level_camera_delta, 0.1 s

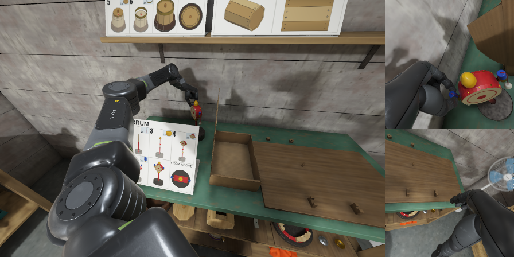R 441 322 46, 0 100 0, 74 0 67, 96, tips 15 -12 123, 21 106 124, 4 106 125, -13 107 122, -28 104 102. L -8 397 717, 6 100 -5, -85 2 -52, 1, tips 15 -35 124, 20 -56 126, 7 -45 63, -10 -42 57, -22 -42 51. Base. Head 48 38. Camera 599, -1 63 78, 100 2 0

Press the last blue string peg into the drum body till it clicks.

R500500500t500500500 L499506499501500498499t505471487i502530484r500499499l501500500 B500500500 E500500
